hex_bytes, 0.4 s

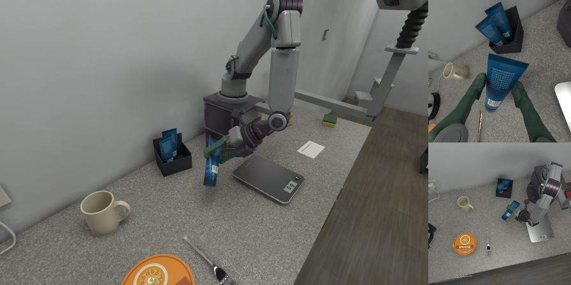R 15 387 525, -70 68 22, 70 62 35, 50. Camera 539, 1 54 84, 100 -2 0

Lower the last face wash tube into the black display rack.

9E87228FB8A39BB4E4989
